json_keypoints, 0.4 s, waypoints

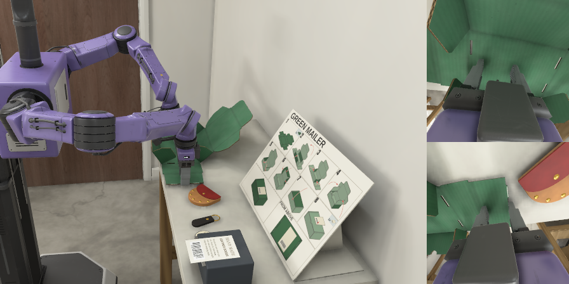R 515 -203 899, 1 7 -100, -1 -100 -7, 45. L 517 46 897, 22 0 -98, 0 -100 0, 61. Base. Camera 384 -1320 1606, 17 87 -46, 98 -16 6
{"right": {"points": [514.4, -211.7, 1018.2, 515.3, -170.4, 900.9, 514.8, -235.7, 896.2]}, "left": {"points": [490.9, 45.6, 1014.5, 517.0, 5.4, 897.3, 517.1, 86.3, 897.4]}, "base": [0.0, 0.0, 0.000]}

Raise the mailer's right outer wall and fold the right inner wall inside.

{"right": {"points": [516.5, -191.5, 1045.6, 516.7, -153.3, 927.5, 516.3, -217.2, 924.1]}, "left": {"points": [491.4, 45.8, 1003.7, 516.3, 5.4, 886.3, 516.6, 86.4, 886.4]}, "base": [0.0, 0.0, 0.001]}
